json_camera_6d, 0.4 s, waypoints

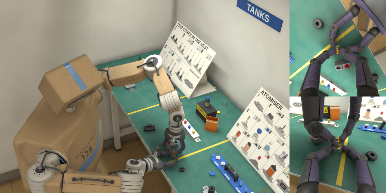R 130 277 1603, 75 -12 65, 61 49 -62, 20, tips 0 -19 147, 0 17 147. L 134 253 1588, 1 78 62, -98 -12 17, 7, tips 0 12 145, 0 -12 146. Base. Camera 1227, -1 -78 -62
{"right": {"position": [0.130, 0.277, 1.603], "rotation": [0.242, -0.862, -0.446, 0.611, 0.492, -0.620], "gripper": 0.020, "thumb": [0.000, -0.019, 0.147], "index": [0.000, 0.017, 0.147]}, "left": {"position": [0.134, 0.253, 1.588], "rotation": [-0.206, 0.609, -0.766, -0.978, -0.121, 0.167], "gripper": 0.007, "thumb": [0.000, 0.012, 0.145], "index": [0.000, -0.012, 0.146]}, "base": [0.000, 0.000, 0.000]}

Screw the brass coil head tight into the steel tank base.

{"right": {"position": [0.130, 0.278, 1.603], "rotation": [0.242, -0.862, -0.445, 0.611, 0.492, -0.620], "gripper": 0.005, "thumb": [0.000, -0.014, 0.145], "index": [0.000, 0.010, 0.145]}, "left": {"position": [0.134, 0.257, 1.590], "rotation": [-0.507, 0.542, -0.671, -0.862, -0.311, 0.401], "gripper": 0.000, "thumb": [0.000, -0.001, 0.139], "index": [0.000, 0.008, 0.136]}, "base": [0.000, 0.000, 0.000]}
